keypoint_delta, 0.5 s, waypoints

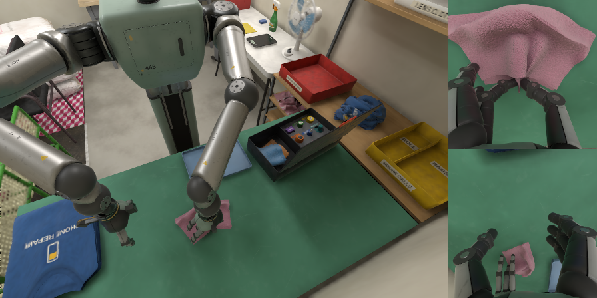R -313 692 190, 0 100 0, -36 -1 93, 88, tips 0 -54 145, 23 51 147, 0 52 147, -23 52 147. L -49 787 216, -1 100 0, 92 1 39, 1, tips 0 5 143, 23 -78 145, 0 -13 145, -23 -78 145. Base. Camera 820, 0 81 59, 100 0 0

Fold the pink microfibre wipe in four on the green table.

R500500500500501500500500500t500500500i500500500m500500500r500500500 L501491499495500499504500502t500494498i500500500m500509497r500501500 B500500500
